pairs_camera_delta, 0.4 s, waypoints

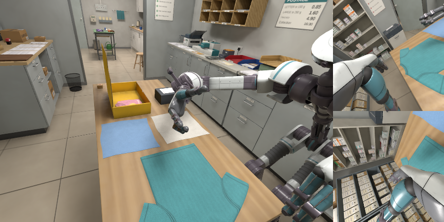R 83 -12 505, 39 10 -92, -53 84 -13, 119, tips 21 -14 152, 30 130 154, 6 130 154. L 327 201 349, -7 85 52, 92 -14 37, 119, tips 22 14 152, 30 -130 154, 6 -130 154. Base. Camera 525, 7 -85 -52

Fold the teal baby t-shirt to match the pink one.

R: position x=-77 y=-32 z=-19 rotation rx=-19.8 ry=+30.3 rz=-37.0 thumb thumb_x=+0 thumb_y=+0 thumb_z=+0 index index_x=+0 index_y=+0 index_z=+0 middle middle_x=+0 middle_y=+0 middle_z=+0 | L: position x=+0 y=+0 z=+0 rotation rx=+0.0 ry=+0.0 rz=+0.0 | base forward=+0 left=+0 turn_left=+0.0
